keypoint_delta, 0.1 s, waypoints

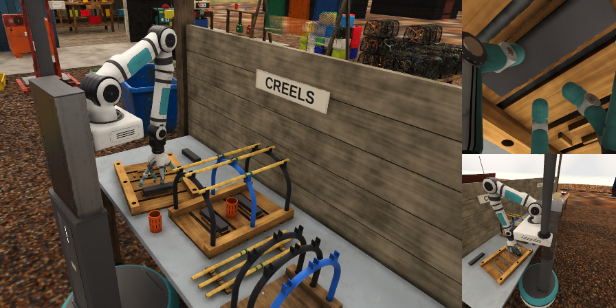R -317 892 1474, 1 100 0, -39 1 92, 51, tips 0 -35 146, 100 -32 140, 18 27 146, -18 27 145, -97 -31 141. Base. Camera 967, 2 45 89, 100 -3 0

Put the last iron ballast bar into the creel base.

R515496550490500491510500510t500498501i511496491m502502501r498502501l487495490 B500500500
